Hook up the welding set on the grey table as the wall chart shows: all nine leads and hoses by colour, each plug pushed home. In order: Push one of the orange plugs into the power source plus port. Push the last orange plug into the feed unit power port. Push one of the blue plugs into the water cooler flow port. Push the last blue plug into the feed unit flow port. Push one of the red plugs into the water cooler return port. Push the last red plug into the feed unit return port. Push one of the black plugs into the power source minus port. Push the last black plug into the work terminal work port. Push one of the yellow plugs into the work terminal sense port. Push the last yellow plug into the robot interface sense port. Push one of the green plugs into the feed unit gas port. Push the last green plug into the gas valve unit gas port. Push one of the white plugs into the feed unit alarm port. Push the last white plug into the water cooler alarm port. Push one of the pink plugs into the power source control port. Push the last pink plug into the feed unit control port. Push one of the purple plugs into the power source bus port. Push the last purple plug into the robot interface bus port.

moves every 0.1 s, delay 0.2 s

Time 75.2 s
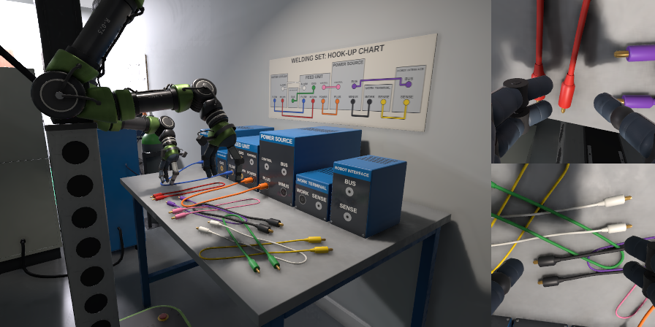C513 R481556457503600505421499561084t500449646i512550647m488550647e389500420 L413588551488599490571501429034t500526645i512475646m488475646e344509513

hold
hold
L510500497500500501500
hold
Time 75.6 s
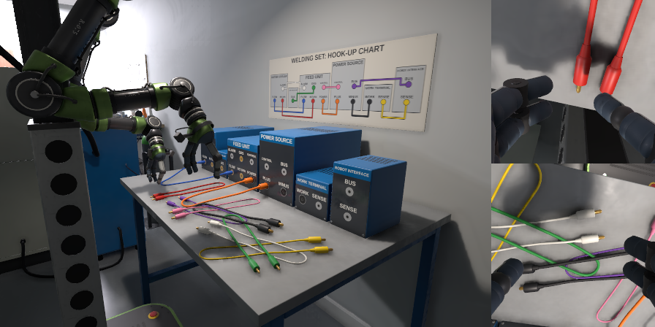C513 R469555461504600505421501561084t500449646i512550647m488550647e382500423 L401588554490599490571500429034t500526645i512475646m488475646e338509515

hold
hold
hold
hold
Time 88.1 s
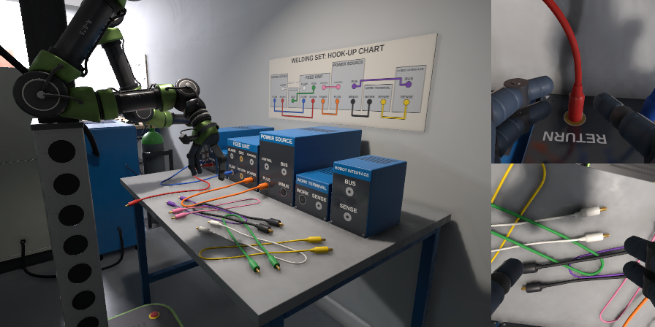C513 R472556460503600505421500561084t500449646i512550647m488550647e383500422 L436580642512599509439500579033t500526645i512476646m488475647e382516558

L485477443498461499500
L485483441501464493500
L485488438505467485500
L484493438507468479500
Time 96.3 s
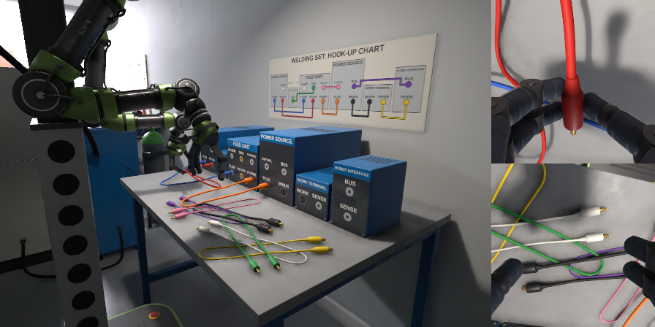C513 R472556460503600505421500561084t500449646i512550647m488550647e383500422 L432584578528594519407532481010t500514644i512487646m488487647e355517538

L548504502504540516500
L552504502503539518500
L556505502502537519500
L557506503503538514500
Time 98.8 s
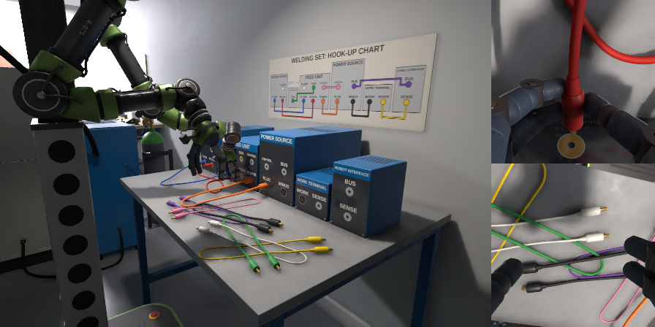C513 R472556460503600505421500561084t500449646i512550647m488550647e383500422 L482595586513599509445500583010t500514644i512487646m488487646e405510550

L506498506501504498500
L507499506
L508499506
L509499506
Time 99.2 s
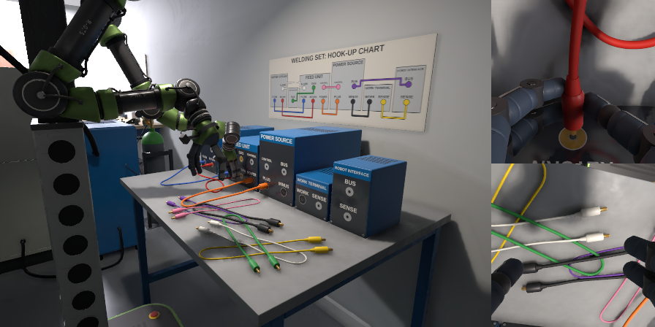C513 R472556460503600505421500561084t500449646i512550647m488550647e383500422 L484594588516598509450500587010t500514644i512487646m488487646e405510551

L509498507
L510497507
L510497507
L510497507t500478489m500522489
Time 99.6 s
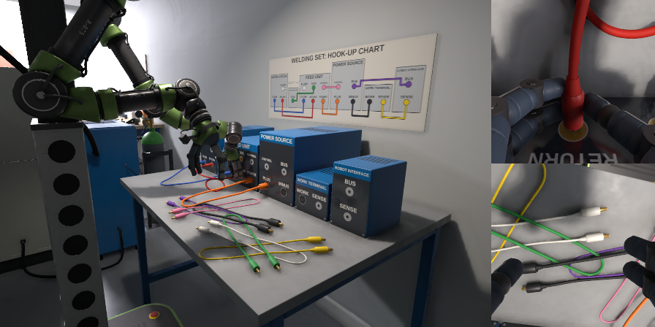C513 R472556460503600505421500561084t500449646i512550647m488550647e383500422 L487594590516598509451500587010t500514644i512487646m488487646e409508552

L509496506
L508498505
L507498505
hold
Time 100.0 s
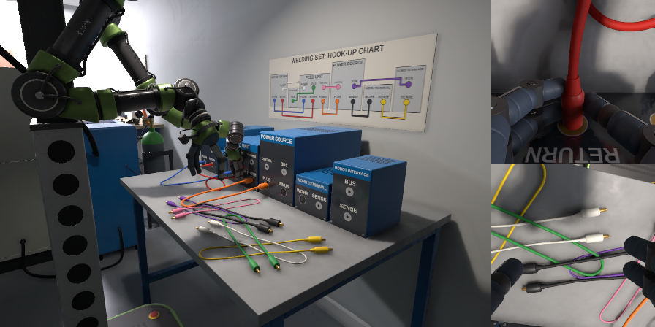C513 R471556460504600505421500561084t500449646i512550647m488550647e383500422 L488594591515598509451500587010t500514644i512487646m488487646e411507553

L506497504
L502497502
L499497499
L497498498
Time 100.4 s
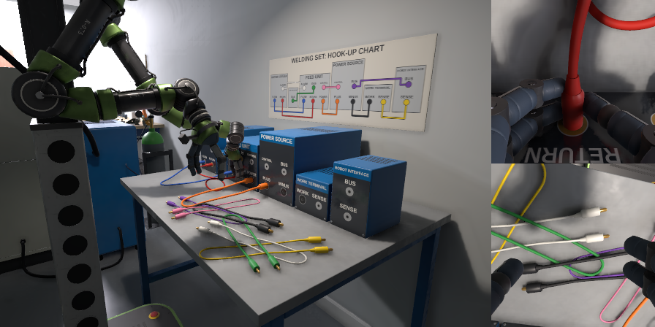C513 R471556460504600505421500561084t500449646i512550647m488550647e383500422 L488594591515598509451500587010t500514644i512487646m488487646e411507553

L496498497
hold
hold
hold
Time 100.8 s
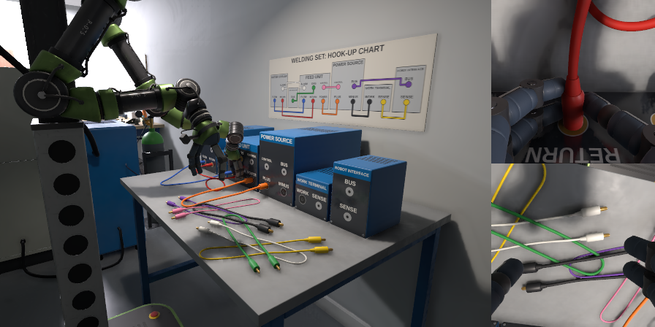C513 R472556460503600505421500561084t500449646i512550647m488550647e383500422 L488594591516598509451500587010t500514644i512487646m488487646e409508552

L497499498
hold
hold
L499499499
hold
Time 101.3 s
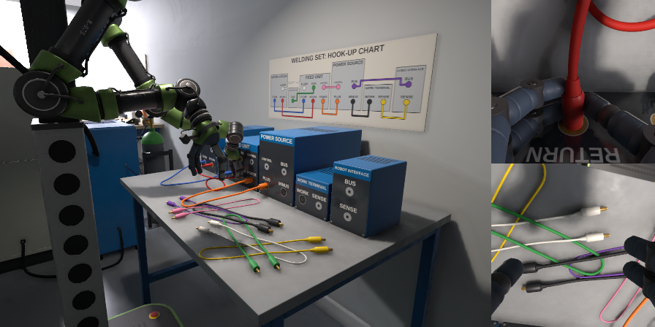C513 R472556460503600505421500561084t500449646i512550647m488550647e383499422 L488594591517598510451500587010t500515644i512487646m488487646e408508552

hold
hold
L499499500
hold
hold
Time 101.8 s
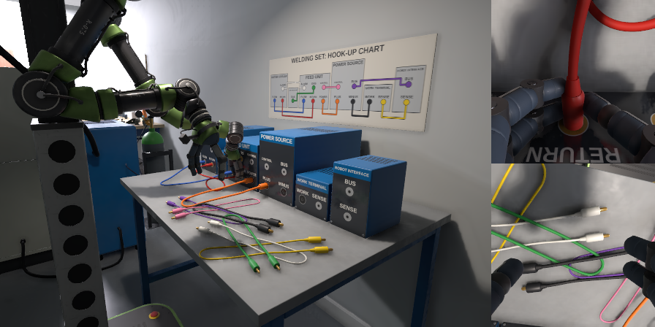C513 R472556460503600505421500561084t500449646i512550647m488550647e383499422 L488594591516598510451500587010t500515644i512487646m488487646e409508552

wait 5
R509507504501507499500t500502499i500498499m500498499 L498499499t500482492i500517492m500518492
R520514508502514499500t500510499i500489499m500489499 L496499498t500493498i500507498m500507498
R531522512504524498500t500511500i500489500m500489500 Lt500501500i500499500m500499500
R537525515505530497500t500512500i500488500m500488500 Lt500502500i500498500m500498500
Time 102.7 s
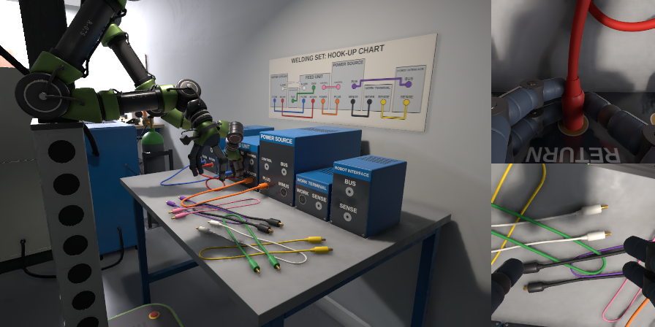C513 R475558461504600506425499567077t500452645i512546646m488546646e386502424 L488594591516598510451500587011t500515644i512487646m488487646e409508552

R538527515505535495500t500512500i500488500m500488500 Lt500502500i500497500m500497500
R538526516504537495500t500501500i500499500m500499500 L497496498t500503500i500496500m500496500
R537525515504539494500t500508498i500494499m500494499 L493484495t500512500i500488500m500488500
R537525515503540494500t500504500i500497500m500497500 L486469491t500520500i500480500m500480500
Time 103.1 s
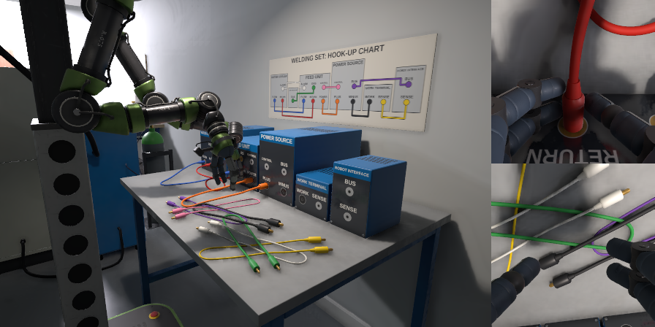C513 R488567467512599508457497590052t500465646i512534647m488534647e400511434 L487594590516598510451500587018t500518645i512484646m488483647e408508552

R536525515503540493500t500505500i500495500m500495500 L478454487500501501500t500526501i500474501m500475500
R536525516502540493500i500498500m500498500 L470445486499502501500t500524500i500475500m500475499
R537525516501539493500t500513497i500490498m500490498 L461443487499503502500t500515500m500483500
R538525517500538493500t500501500i500498500m500498500 L451447489499503502500
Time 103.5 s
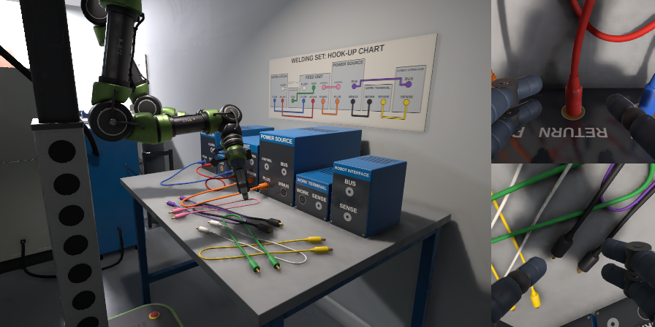C513 R502577472523597504503495600044t500469645i512530646m488530646e415517443 L481580587516598509451499587069t500545646i512458647m488458647e397513549

R537524516500534493500t500506499i500495500m500495500 L440459492498504503500m500497500
R534522515500529494500t500495501i500503501m500503501 L432471494498504503500
R529519512500521496500t500496501 L426482495498505503500
R523515510499515498500 L424488495499505503500
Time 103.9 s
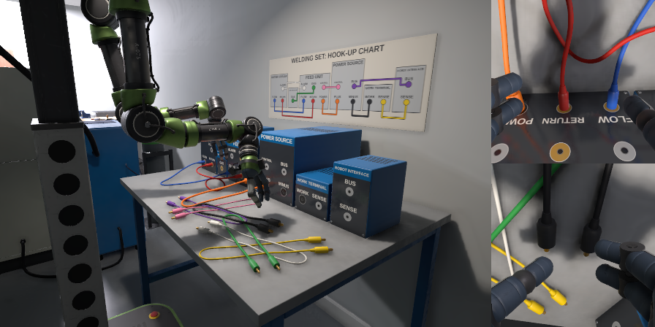C513 R515585478530595493544493590033t500475644i512526646m488526646e433518453 L462565583514599507455500589084t500551645i512450646m488450647e378517545

R514508506 L423491495499505504500
R506503503500504500500 L423492495499505504500
L424493495499505504500
L424493495499505503500
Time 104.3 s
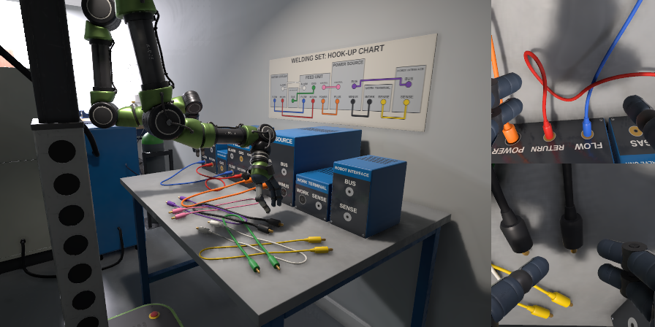C513 R521589480530595488555493583040t500471645i512528646m488528646e441517459 L436561582511599505461500592084t500551645i512450646m488450647e354517539

L425493495499504503500
L426493495499504503500
L431493495499504503500
L438494495
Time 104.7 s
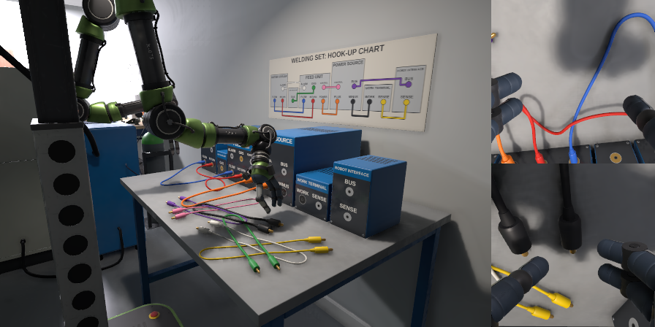C513 R521589480530595488556493583040t500471645i512528646m488528646e442517459 L410559580508600502466500594084t500551645i512450646m488450647e333510527

L449495495500502502500
L461496496
L476497497
hold
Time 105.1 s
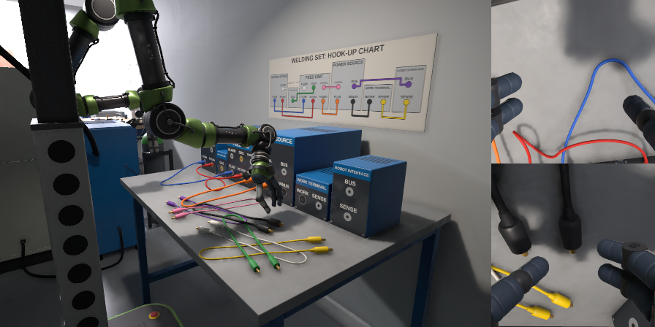C513 R521589480530595488556493583040t500471645i512528646m488528646e442517459 L391557578506600501469501595084t500551645i512450646m488450647e323501511

hold
hold
hold
hold
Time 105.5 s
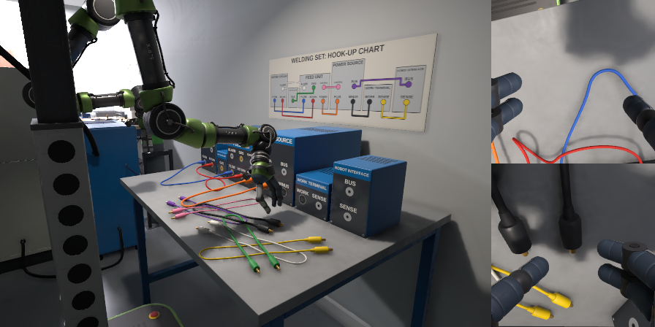C513 R521589480530595488556493583040t500471645i512528646m488528646e442517459 L388557578505600502469500595084t500551645i512450646m488450647e322499508

hold
L499500500
hold
L498500500
hold
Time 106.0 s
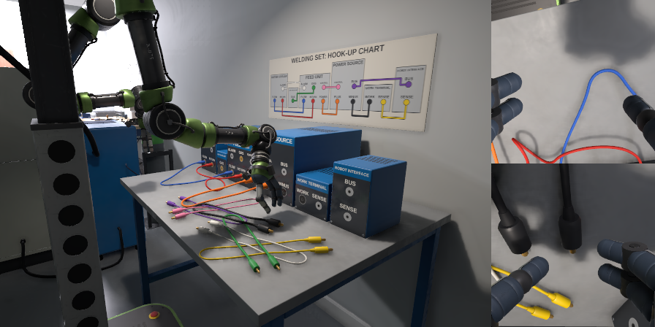C513 R521589480530595488556493583040t500471645i512528646m488528646e442517459 L388557578505600502469500595084t500551645i512450646m488450647e322499508

hold
hold
R501510499499500500500t500502500i500499500m500499500
R503521499498499501500t500511497i500492498m500492498
R503528500498499502500t500503500i500498500m500498500
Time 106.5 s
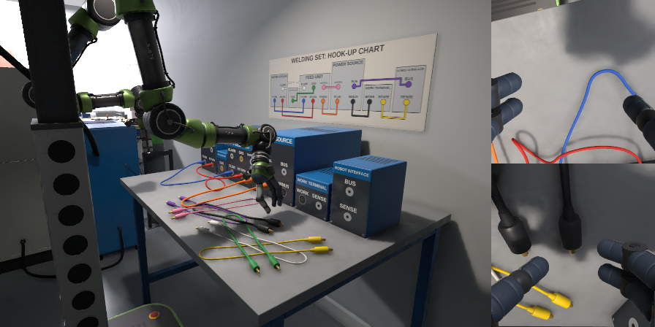C513 R521590480530595488556493583040t500471645i512528646m488528646e442517459 L388557578505600502469500595084t500551645i512450646m488450647e322499507

R502529500t500511497i500491498m500491498
R501526500t500497501i500500501m500500501
R500521500i500501501m500501501
R500513500500500500500
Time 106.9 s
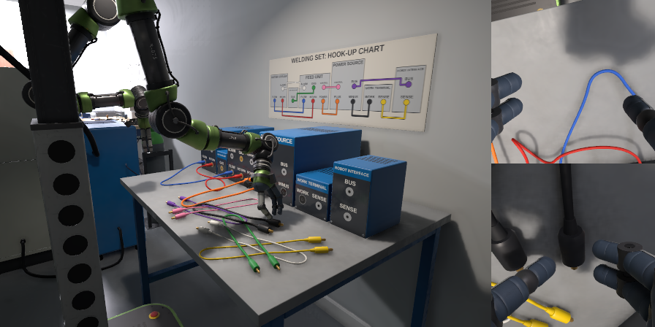C513 R522599480528595486555496583025t500480644i512522645m488522645e447516462 L388557578505600502469500595084t500551645i512450646m488450647e322499507

Rt500498501
hold
Ri500502501
hold
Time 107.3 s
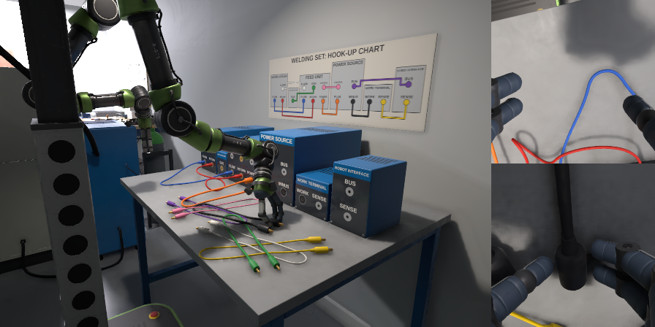C513 R523603480528595486555496583032t500475645i512523646m488524646e448516463 L387557578505600502469500595084t500551645i512450646m488450647e322499507

Ri500503501
Rt500508500i500494501m500492500
Rt500512500i500490501m500488500
Rt500506500i500496501m500495500
Rt500506497i500494498m500495498
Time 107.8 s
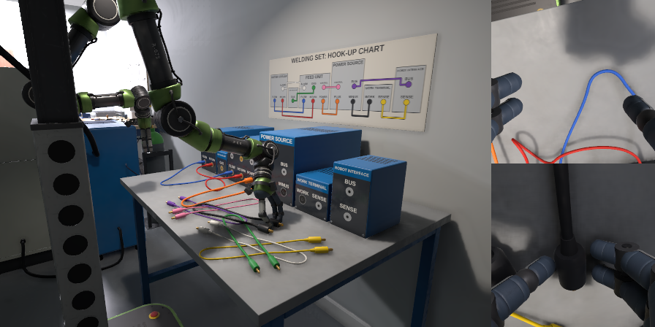C513 R523603481529595487555495583022t500480646i512520647m488519647e448516463 L387557578505600502469500595084t500551645i512450646m488450647e322499507

Rt500516492i500487495m500487494
Rt500525487i500480492m500480491
R498501498
Ri500479492m500479491
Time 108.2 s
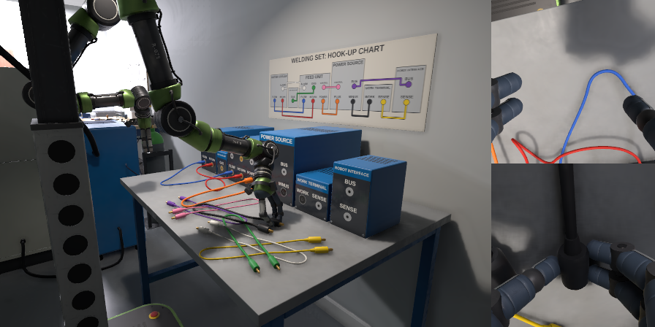C513 R523603481528595487555495583018t500483644i512519646m488518646e448516463 L388557578505600502469500595084t500551645i512450646m488450647e322499507

hold
hold
R498489506499496501500
R499477515499490501500
R500466525499480500500t500521491i500481493m500481492
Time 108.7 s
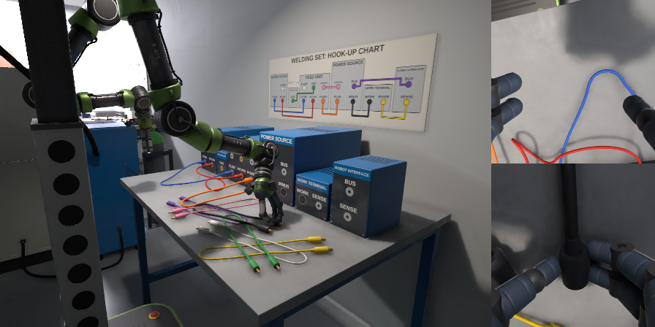C513 R523603481528595486554496584018t500483644i512519646m488518646e448516462 L388557578505600502469500595084t500551645i512450646m488450647e322499507

R498464531499470500500t500515494i500485495m500485494
R496469535499463500500t500518493i500483494m500483494
R494475537498459500500t500521491i500481493m500481493
R493484539498458500500t500523489i500479492m500479491
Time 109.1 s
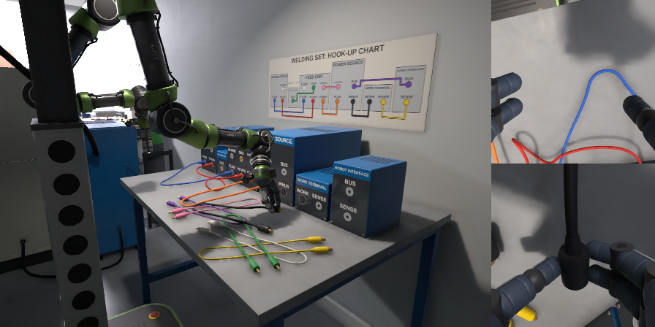C513 R523591491531595495526497597018t500483644i512519646m488518646e443517461 L388557578505600502469500595084t500551645i512450646m488450647e322499507

R492491541498458500500
R493498544499458500500
R495503546499460500500
R501508545499466500500
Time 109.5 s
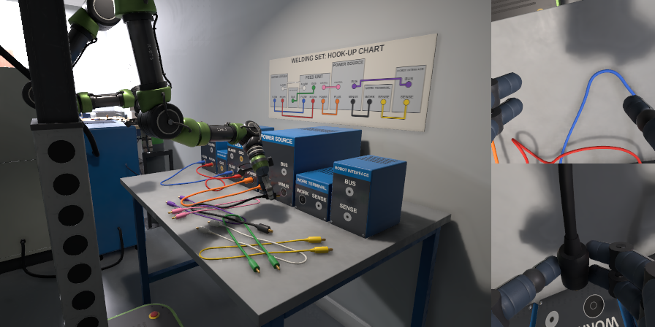C513 R520587506530595508475500597018t500483644i512518646m488518646e438518460 L388557578505600502469500595084t500551645i512450646m488450647e322499507

R508512541500474500500
R514515532500484500500
R517514523
R512509513
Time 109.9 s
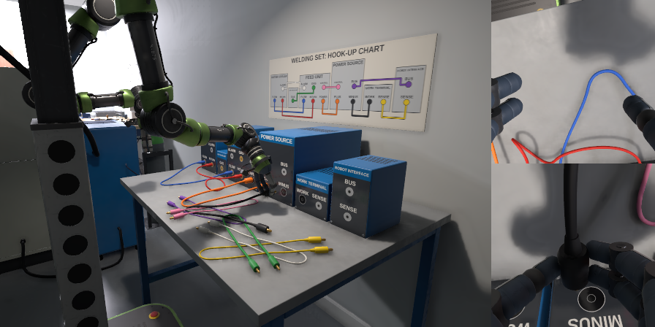C513 R522591520525595516444501583018t500483644i512518646m488518646e442517464 L387557578505600502469500595084t500551645i512450646m488450647e322499507

R506504505
hold
R500499499
hold
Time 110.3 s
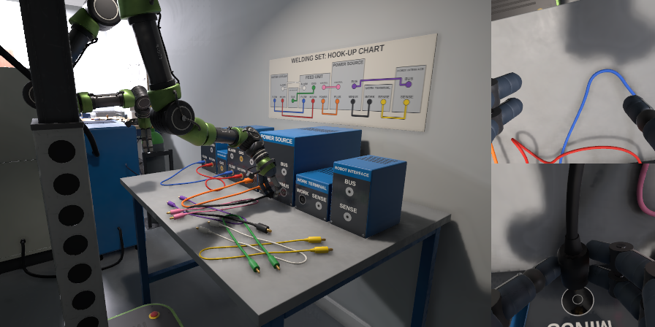C513 R525594524525595517442501582018t500483644i512518646m488518646e445516468 L388557578505600501469500595084t500551645i512450646m488450647e322499507

hold
R503499502501498500500
R507499504501497500500
R510499506500497500500
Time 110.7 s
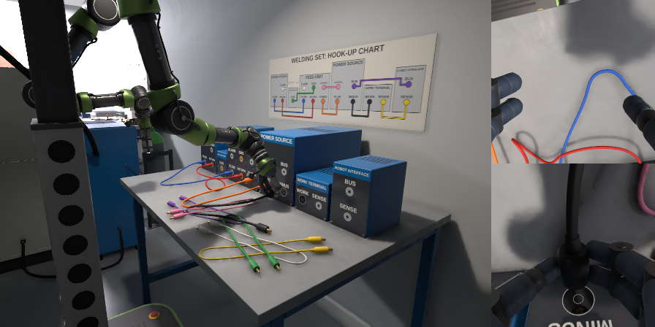C513 R526594524525595517442500581018t500483644i512518646m488518646e445516468 L387557578505600502469500595084t500551645i512450646m488450647e322499507

R511499507500497500500
R510498507
R510498506
R510498507
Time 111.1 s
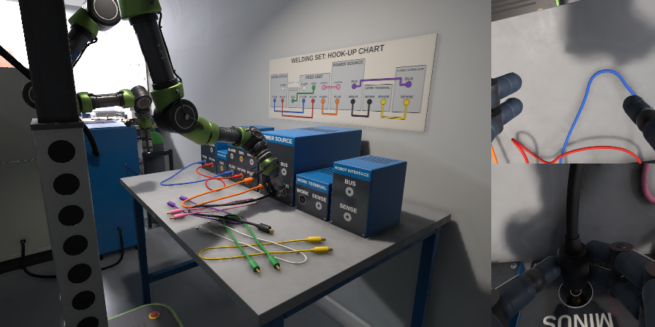C513 R529594526524595518439500579018t500483644i512518646m488518646e448515471 L388557578505600502469500595084t500551645i512450646m488450647e322499507

R510498506
R511497508
R511497508i500479491
R511497508
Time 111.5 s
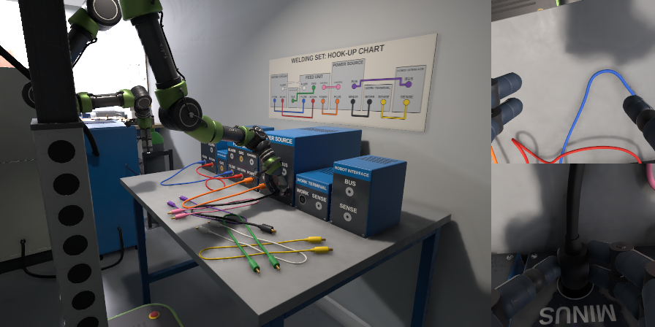C513 R532594528523596518439500579018t500483644i512518646m488518646e451513473 L387557578505600502469500595084t500551645i512450646m488450647e322499507

L501500500
R509498506
hold
Rt500524488i500480492m500480492
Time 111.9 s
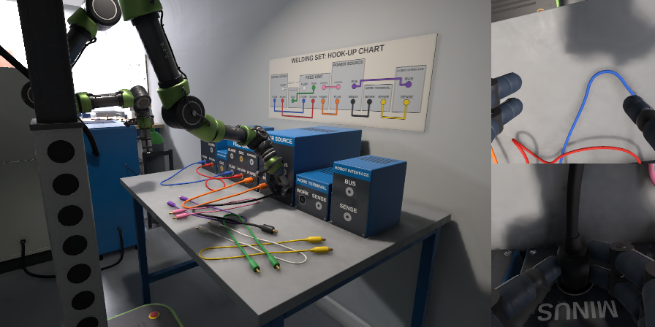C513 R533594529523596518439500579018t500483644i512518646m488518646e453513475 L387557578505600502469500595084t500551645i512450646m488450647e322499507

hold
R503497502
R500498500
R498498499
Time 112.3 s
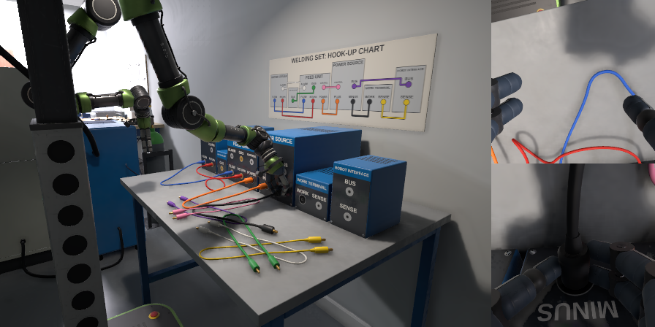C513 R533594529523596518439500579018t500483644i512519646m488518646e453513475 L387557578505600502469500595084t500551645i512450646m488450647e322499507

R497498498
hold
hold
hold
